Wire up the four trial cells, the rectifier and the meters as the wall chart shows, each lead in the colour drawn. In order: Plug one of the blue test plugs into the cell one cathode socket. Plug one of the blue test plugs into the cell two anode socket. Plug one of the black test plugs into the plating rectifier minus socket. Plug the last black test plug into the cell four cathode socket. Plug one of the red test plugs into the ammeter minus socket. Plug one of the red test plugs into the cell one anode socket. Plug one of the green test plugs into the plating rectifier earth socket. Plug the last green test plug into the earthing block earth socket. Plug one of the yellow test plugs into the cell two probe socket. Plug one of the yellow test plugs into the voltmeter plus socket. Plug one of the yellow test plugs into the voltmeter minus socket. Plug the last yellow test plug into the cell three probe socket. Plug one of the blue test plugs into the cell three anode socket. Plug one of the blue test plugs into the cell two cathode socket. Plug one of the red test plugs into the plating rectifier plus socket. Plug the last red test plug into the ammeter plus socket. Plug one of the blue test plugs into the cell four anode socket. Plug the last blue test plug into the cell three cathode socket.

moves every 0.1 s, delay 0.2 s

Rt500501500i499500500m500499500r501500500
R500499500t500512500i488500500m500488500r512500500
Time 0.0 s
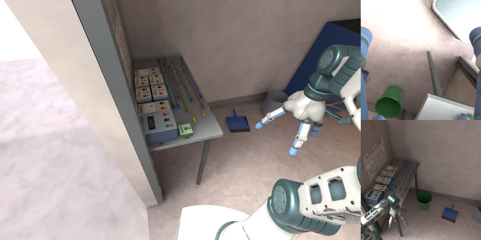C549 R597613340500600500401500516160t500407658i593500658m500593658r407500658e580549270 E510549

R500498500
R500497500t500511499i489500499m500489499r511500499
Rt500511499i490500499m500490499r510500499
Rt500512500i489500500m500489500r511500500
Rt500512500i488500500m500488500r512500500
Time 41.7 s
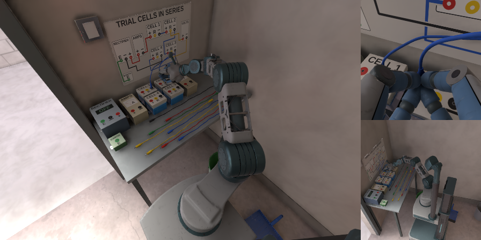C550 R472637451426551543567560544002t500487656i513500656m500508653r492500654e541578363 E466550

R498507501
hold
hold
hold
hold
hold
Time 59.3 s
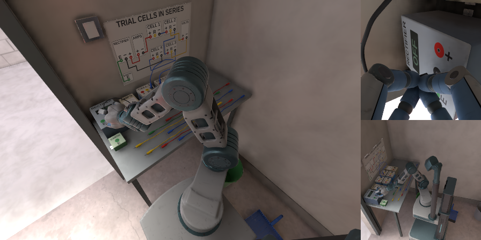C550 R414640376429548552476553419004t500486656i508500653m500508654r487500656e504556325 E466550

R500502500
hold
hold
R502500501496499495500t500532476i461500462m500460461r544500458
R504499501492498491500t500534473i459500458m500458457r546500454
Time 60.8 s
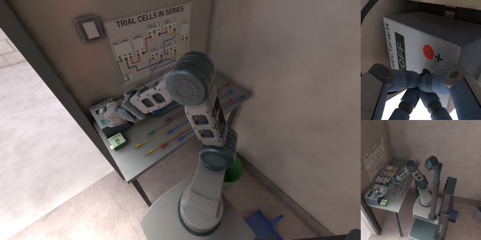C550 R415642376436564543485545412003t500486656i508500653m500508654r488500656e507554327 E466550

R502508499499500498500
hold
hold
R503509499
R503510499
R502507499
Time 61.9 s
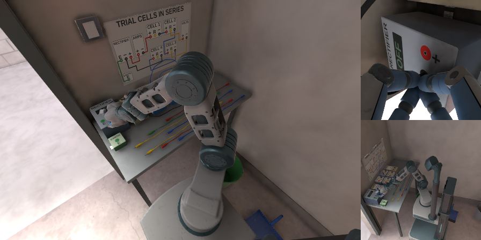C550 R415644376436563543485545412003t500486656i508500653m500508654r488500656e507554327 E466550

R500498500t500497501i508500503m500508503r496500501
R500497500t500495502i510500504m500510504r493500502
R500495500m500508503r492500502
R501495499t500493502i507500502m500507502r490500502
R506494495499501500500t500496501r495500501
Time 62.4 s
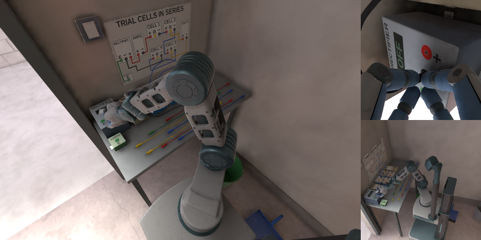C550 R415643376436563543485545412014t500482657i515500656m500516657r484500656e507554327 E466550

R511491490498503501500t500498500i503500500m500503500r499500500
R516485486494507502500t500501499
R519479484489512503500
R524476488484519504500
R527477494480525505500
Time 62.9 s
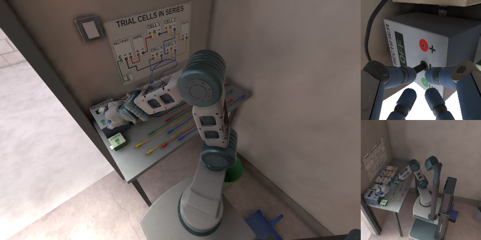C550 R421637371438565544478539411023t500479657i521500657m500521658r478500658e513552324 E466550

R533484506477530507500
R540491518476534508500
R545498527477536508500
R546502531479537508500
R546505533481538508500
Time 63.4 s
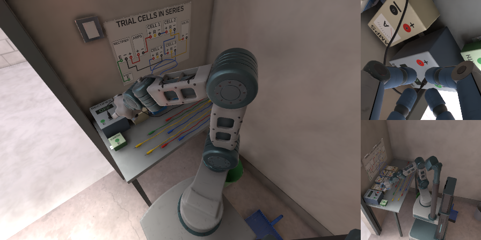C550 R438629374453576545432501427023t500479657i521500657m500521657r478500658e528549320 E466550

R547506534483539508500
R547508534485540508500
R547509534487541508500
R546511534490541508500
R546512535492541508500e497506513
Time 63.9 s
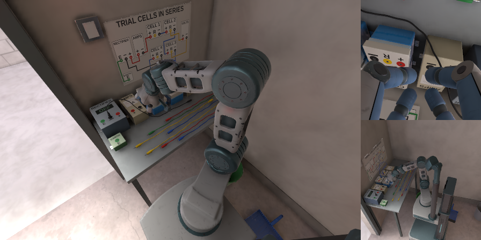C550 R464632392473585545404473493023t500479657i521500657m500521657r478500658e532549320 E466550

R546512534493542508500
R547513533495542508500
R544515534498542508500
R544517534500542508500
R542518531501539508500
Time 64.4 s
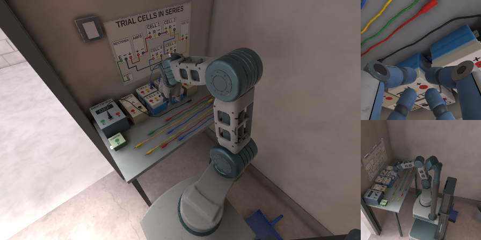C550 R489639411496589545433464565023t500479657i521500657m500521657r478500658e530551327 E466550

R537520528502535506500
R529523523503528504500
R520524518504520503500
R513522512503513503500
R508517507502508502500
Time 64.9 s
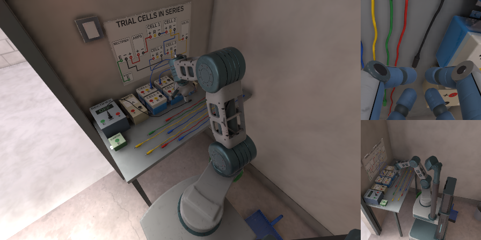C550 R509650426514589544488457590023t500479657i521500657m500521657r478500658e526556340 E466550

R503510503501504501500
hold
R500500500
hold
R501500501
R503501504
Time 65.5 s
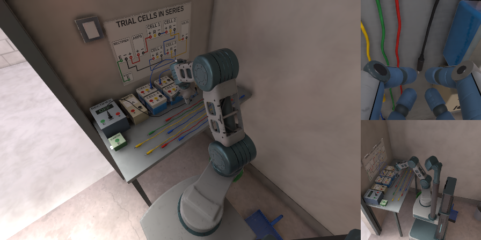C550 R511656429517588544499455589023t500479657i521500657m500521657r478500658e524560346 E466550

R505503507
R508505510500500499500
R509507512
R506510509
R501512505
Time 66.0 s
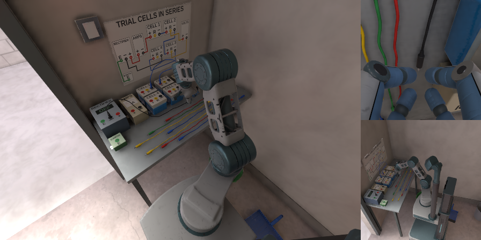C550 R514657432517588544499455589023t500479657i521500657m500521657r478500658e524561348 E466550

R499514503
R498514503
R498513502e499508504
R498509501t500504500i495500500m500495500r505500500
R500507500
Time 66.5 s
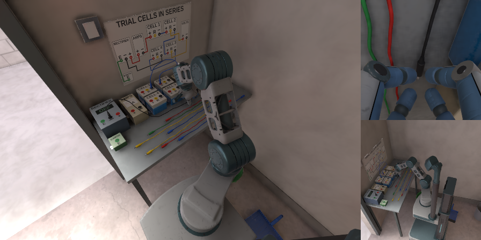C550 R515664435517588544499455589023t500479657i521500657m500521657r478500658e522564352 E466550

R499505501t500504500m500495500r505500500
R499504501t500501500i498500499m500497499r503500499
R500502500t500506498i491500496m500491496r509500496
R500502500t500502499i497500498m500496498r504500498
Rt500505497i492500496m500492496r508500496
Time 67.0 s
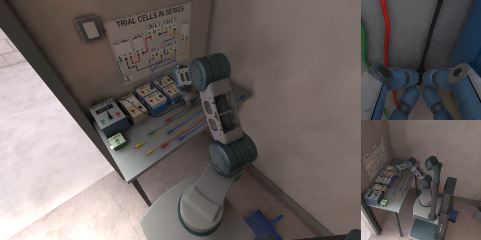C550 R514668435517588544499455589013t500483657i516500657m500515657r484500657e522567354 E466550

R500502500t500507496i488500494m500489494r511500494
R500503500t500508495i487500493m500488493r512500493
R499504500t500509495i486500492m500488493r512500493
R499504501i485500492m500487493r512500493
R500503500500499500500t500510495i483500491m500486492r514500492
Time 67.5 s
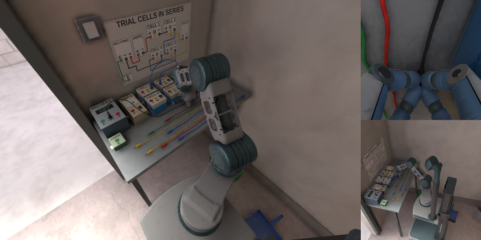C550 R514669435517588545499455589005t500486655i513500656m500510654r490500654e522567354 E466550

R500503500i483500490
hold
hold
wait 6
R500501500
R501498499
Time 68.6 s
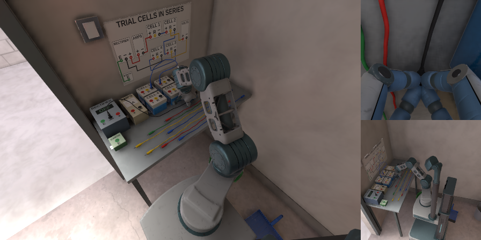C550 R514669436517588545498455589004t500486655i513500656m500509654r490500654e522567354 E466550

R501495499
R501492499
hold
hold
hold
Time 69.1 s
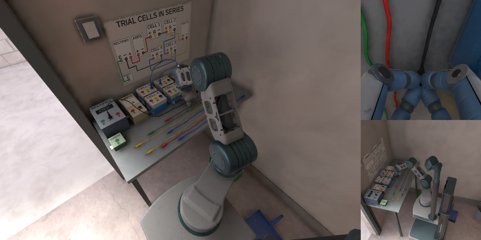C550 R514667435517588545498455589004t500486655i513500656m500509654r490500654e522566353 E466550

hold
R501492499500501501500t500514493i478500487m500481488r519500488
R502484497501501502500t500523485i465500473m500468475r532500475
R503476493501502504500t500528480i459500464m500462466r538500466
R501471489501504507500t500528479i458500463m500463466
R496469483502507513500r537500466
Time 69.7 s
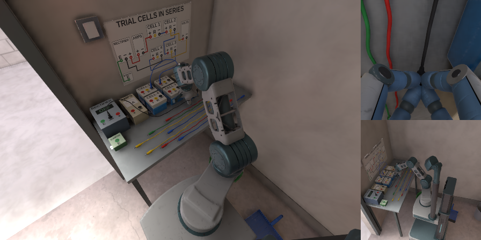C550 R515663435516588545499454589003t500486655i513500656m500509654r491500654e524564351 E466550

R492470476502510519500m500463466
R489471471502512524500
R487472469501514527500
R485474469500514528500
R483476471499513528500
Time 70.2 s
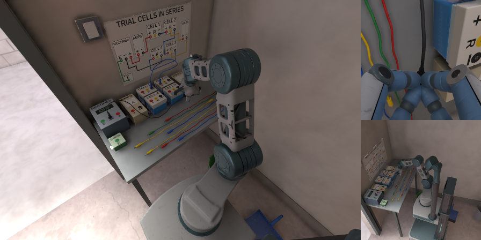C550 R513649426502588547520454586002t500487655i513500656m500508654r492500654e535554336 E466550

R480479477497513528500
R478481483496513528500
R476485492495512529500
R473488499494512529500
R469492510493511529500
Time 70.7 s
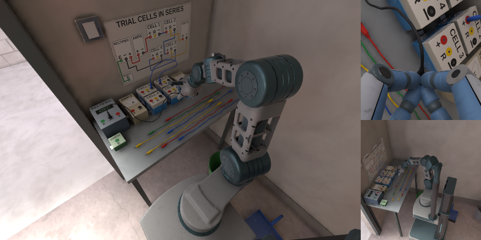C550 R503636412471582549560476576002t500487655i513500656m500508654r492500654e546550319 E466550

R467496518492510528500
R469501521492509526500e497513532
R471505520492507524500
R475510517493506521500
R479516515494505518500
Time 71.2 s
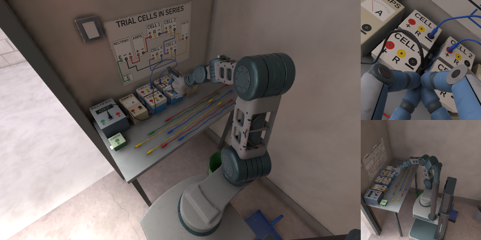C550 R487631415443567548576521562002t500487655i513500656m500508654r492500654e546553328 E466550

R485520511496504514500
R491521507497502510500
R494518504498501506500
R496514502498501504500
R497507501
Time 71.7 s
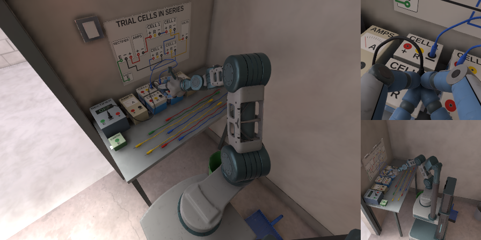C550 R475639422428551547569553550002t500487655i513500656m500508654r492500654e543561344 E466550

hold
R500500500
hold
hold
hold
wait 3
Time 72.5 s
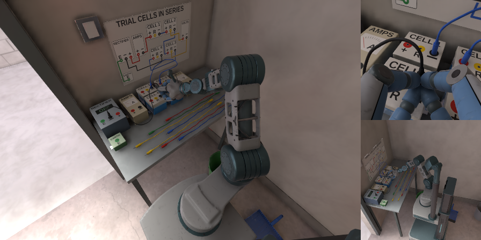C550 R474642423426549547568556548002t500487655i513500656m500508654r492500654e543563347 E466550

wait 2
R499502500499500501500
R498504500499501502500
R499504500499501502500
R499503500
R500503500
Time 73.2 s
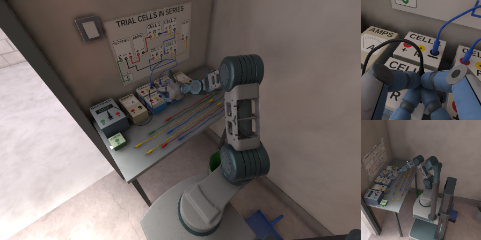C550 R473643423426548547567558547002t500487655i513500656m500508654r492500654e542564348 E466550

R500503500
R500503500
R500503500
hold
R500502500
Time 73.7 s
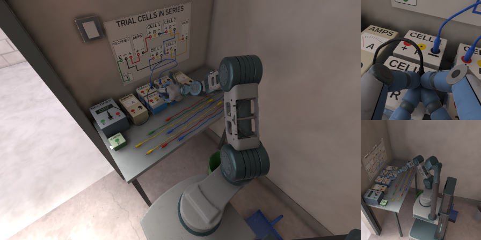C550 R473645423426548547567558547002t500487655i513500656m500508654r492500654e542564349 E466550

hold
hold
hold
hold
hold
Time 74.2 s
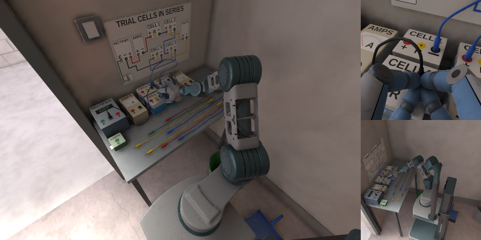C550 R473646423426548547567558547002t500487655i513500656m500508654r492500654e542565350 E466550

hold
R500499500499500499500
R501499499497500495500t500532475i455500455m500459458r541500458
R502498499494500490500t500533474i454500454m500458457r542500457
R503498498493501488500i454500453m500458456
R503498498493501488500
R502500499495501492500
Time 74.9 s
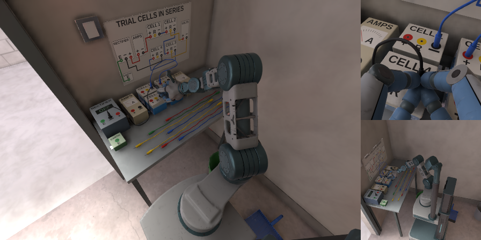C550 R473645423430557544572554544002t500487655i513500656m500508654r492500654e541562348 E466550

R502503499
R503505499
R503507499
R503508499
R503509499
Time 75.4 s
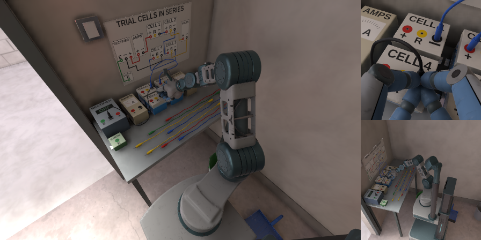C550 R474646423436565541577550541003t500486655i513500656m500508654r492500654e538560346 E466550

R503508498
R503508498
hold
hold
R503507499
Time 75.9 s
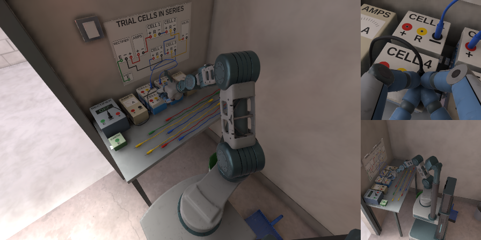C550 R474648423436564542576550541003t500486655i513500656m500508654r492500654e538561347 E466550

R503509499
R502506499499500499500
R502503499
R501501499499500499500
R500500500500500499500t500533474m500458457
Rt500526482i462500468m500467471r533500471
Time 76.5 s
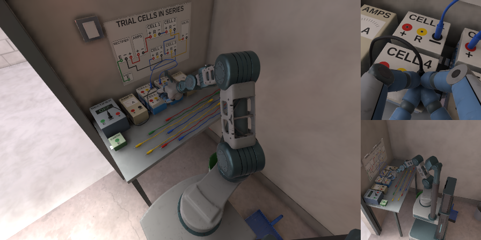C550 R474648422435564542576550541003t500486655i513500656m500508654r492500654e538561347 E466550

R500500500500500500500t500509495i484500490m500489493r511500493
R500499500t500497502i503500501m500508503r492500503
R500498500t500495503i506500502m500510504r490500504
R499496500t500494502i507500502m500508503
R499495500t500492502i510500502m500507502r491500502
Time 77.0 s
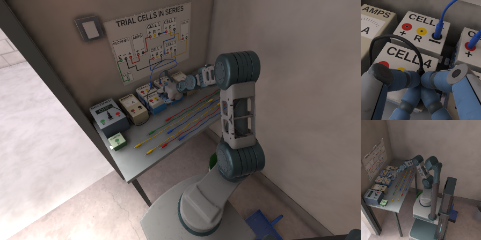C550 R474648422435564542576550541006t500485656i513500656m500510655r490500654e538561347 E466550

R505494497501498498500t500494500i508500501m500505500r492500501
R511492493502496496500t500498500i503500500m500503500r496500500
R514490491505491493500t500501500i499500500r499500500
R513489492507486490500t500502500
R512488494509480486500
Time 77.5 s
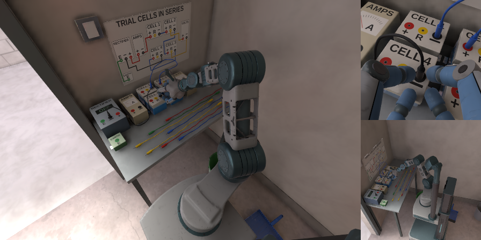C550 R477644420436565541576546546025t500477658i523500658m500521657r478500657e540559344 E466550

R511486494511476484500
R511485494512472483500
R511485495512469483500e505503501
R510486495512466484500
R511487494512465485500
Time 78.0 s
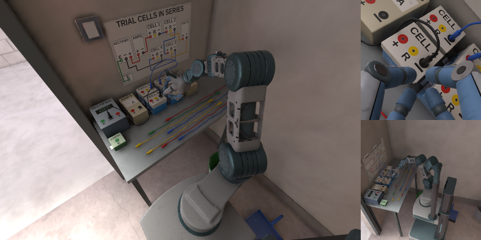C550 R484638417440575529557514581023t500479658i522500658m500521657r478500657e543557340 E466550

R511489494512464486500
R511492494511463488500
R512500493510463490500
R512506494509462491500
R510511494509461493500
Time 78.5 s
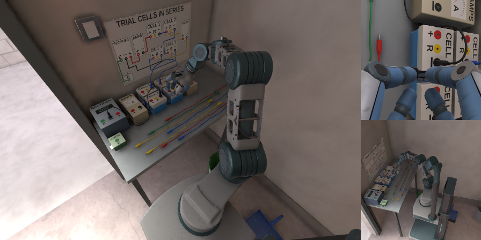C550 R490632413448585510495486599023t500479658i522500658m500521657r478500657e545559344 E466550

R509515495508461495500e500518524
R507518494507461497500e499521526
R504520495506462498500e496522526
R499522494505464499500
R495522494504467501500
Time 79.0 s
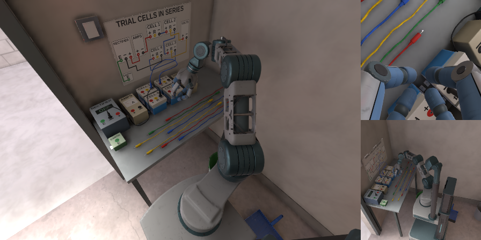C550 R495639409457590489431475567023t500479658i522500658m500521657r478500657e544567355 E466550

R493521493503472502500
R492519494503477502500
R493515495502483502500
R495510496501488501500
R497506498500494500500
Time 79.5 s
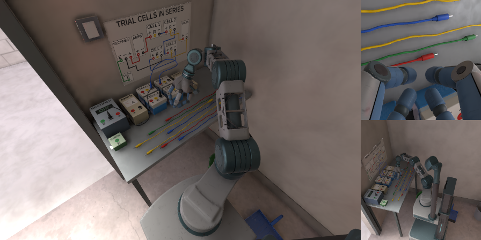C550 R493649406464590475408470524023t500479658i522500658m500521657r478500657e540577365 E466550

R499502499500498500500
hold
hold
R495502497
R491504493
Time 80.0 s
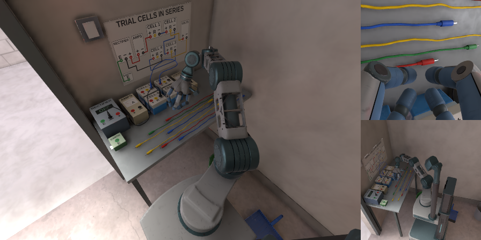C550 R492652405466590472406469513023t500479658i522500658m500521657r478500657e538579368 E466550

R487507490
R485508488
R484510487500501500500
R485511488
R490513492
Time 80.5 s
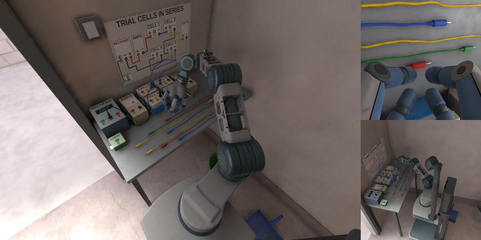C550 R486656400466590472406469513023t500479658i522500658m500521657r478500657e537580364 E466550

R494514496
R498515498
R499515499
R500512500
R500510500t500506500i494500500m500495500r505500500
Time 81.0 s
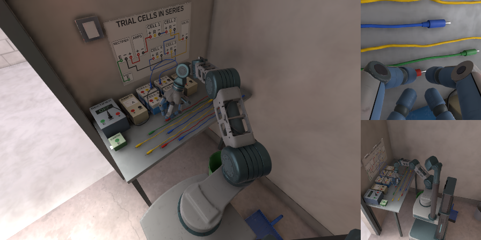C550 R482662397466590472406469514023t500479658i522500658m500521657r478500657e536583362 E466550

R500507500
R500505500t500505500i494500500m500495500r505500500
R500503500t500503499i496500499m500497499r503500499
R500502500t500507497i490500495m500491496r509500496
R500502500t500501500i499500500m500499500r502500500
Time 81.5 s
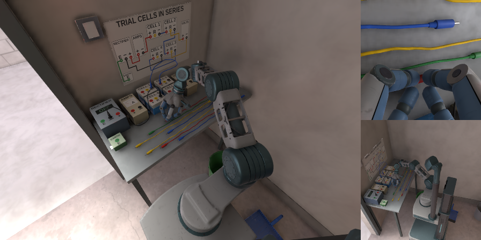C550 R482667397466590472406469514012t500485658i516500658m500516658r483500658e536585362 E466550

R500502500t500499501
R500503500
R499504500t500498501r500500501
R499505500i501500500
hold
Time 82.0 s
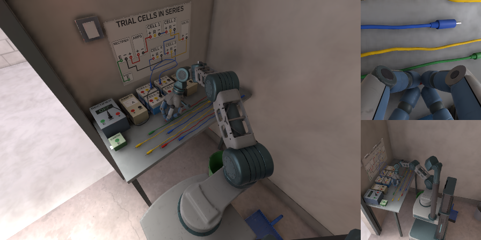C550 R482668397466590472406469514008t500487657i514500657m500514657r486500657e536586362 E466550

R500505500t500499500i495500499m500496500r504500500
Ri495500500
Ri495500500m500495500r499500500
Ri495500500m500495500
Ri494500499m500494499
Rt500501500i494500497m500495497r504500499
Rt500506497i487500492m500487492r512500495
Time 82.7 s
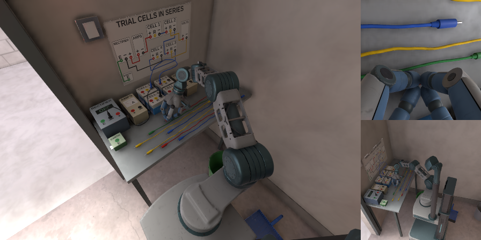C550 R482668398466590473406469514006t500487657i511500659m500512658r487500657e535586362 E466550

Rt500511494i479500487m500480487r519500490
Rt500513493i478500486m500478486r521500488
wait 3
R499503499
R499501499
R500498499
R500494499
R500493500t500509495i485500491m500486491r515500492
